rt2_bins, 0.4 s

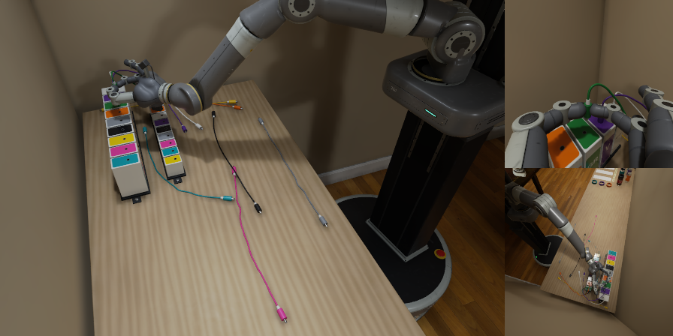R 799 -548 186, 64 -77 -7, -77 -64 -2, 4, tips 0 -17 157, 30 95 176, 0 11 160, -30 95 176. Base. Camera 929 532 813, -35 -62 -70, -87 50 0

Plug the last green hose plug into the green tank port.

0 132 127 111 126 131 128 255 128 128 128 128 128 128 128 128 128 128 128 128 128 128 128
